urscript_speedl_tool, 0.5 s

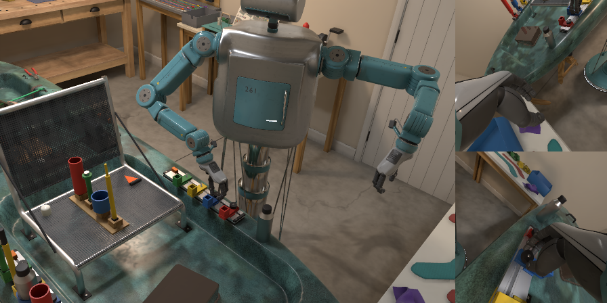R 27 1036 1260, 0 100 -1, 69 -1 -73, 14, tips 3 33 122, 26 61 125, 6 63 125. L 567 818 1092, 25 95 19, 75 -31 58, 40, tips 15 -19 124, 24 -74 125, 6 -74 126. Base. Camera 1066, 4 55 83, 100 -6 0

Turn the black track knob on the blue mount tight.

speedl(in_tool([0.000, 0.000, 0.000, 0.01, 0.01, 0.19]), a=5) # right
rq_move(255) # right
set_thumb([0.006, 0.002, 0.000]) # right
set_index([0.000, 0.000, 0.000]) # right
set_middle([0.000, 0.002, 0.003]) # right
speedl(in_tool([0.000, 0.000, 0.000, 0.00, 0.00, 0.00]), a=5) # left
rq_move(149) # left
set_thumb([0.000, 0.000, 0.000]) # left
set_index([0.000, 0.000, 0.000]) # left
set_middle([0.000, 0.000, 0.000]) # left
set_base([0.000, 0.000, 0.000])
